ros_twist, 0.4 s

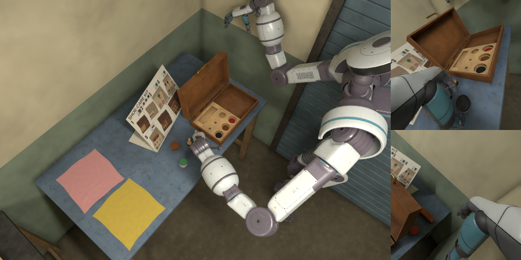R 677 -484 344, 0 0 -100, 100 0 0, 119, tips 21 -14 152, 30 130 154, 6 130 155. L 637 221 69, 0 0 -100, -54 84 0, 60, tips 22 -18 153, 30 -98 154, 6 -98 154. Base. Camera 351 987 1608, 20 -48 -85, -93 -38 0

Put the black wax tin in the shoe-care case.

right_twist: {linear: {x: 0.000, y: 0.000, z: 0.000}, angular: {x: 0.00, y: 0.00, z: 0.00}}
right_gripper: {position: 0.119}
right_thumb: {thumb_x: 0.000, thumb_y: 0.000, thumb_z: 0.000}
right_index: {index_x: 0.000, index_y: 0.000, index_z: 0.000}
right_middle: {middle_x: 0.000, middle_y: 0.000, middle_z: 0.000}
left_twist: {linear: {x: -0.006, y: -0.032, z: -0.044}, angular: {x: 0.00, y: 0.00, z: 0.00}}
left_gripper: {position: 0.060}
left_thumb: {thumb_x: 0.000, thumb_y: 0.000, thumb_z: 0.000}
left_index: {index_x: 0.000, index_y: 0.000, index_z: 0.000}
left_middle: {middle_x: 0.000, middle_y: 0.000, middle_z: 0.000}
cmd_vel: {linear: {x: 0.000, y: 0.000}, angular: {z: 0.000}}
